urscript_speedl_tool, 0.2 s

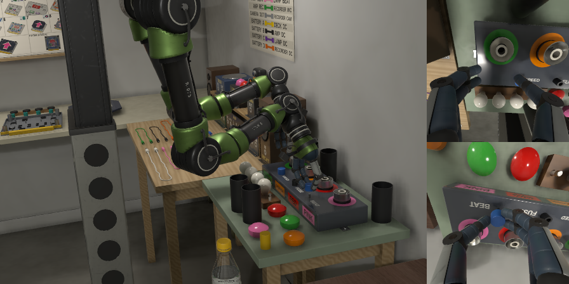R 247 611 1476, 10 99 6, -51 0 86, 18, tips 0 -20 145, 12 14 146, -12 16 146. L 213 586 1759, 0 100 0, 24 0 -97, 57, tips 0 37 146, 12 -36 146, -12 -36 147. Base. Camera 713, -2 30 95, 100 6 0

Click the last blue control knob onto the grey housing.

speedl(in_tool([-0.004, 0.006, 0.020, 0.00, 0.00, 0.00]), a=5) # right
rq_move(250) # right
set_thumb([0.000, 0.000, 0.000]) # right
set_index([0.000, 0.000, 0.000]) # right
set_middle([0.000, 0.000, 0.000]) # right
speedl(in_tool([0.000, 0.000, 0.000, 0.00, 0.00, 0.00]), a=5) # left
rq_move(139) # left
set_thumb([0.000, 0.000, 0.000]) # left
set_index([0.000, 0.000, 0.000]) # left
set_middle([0.000, 0.000, 0.000]) # left
set_base([0.000, 0.000, 0.00])
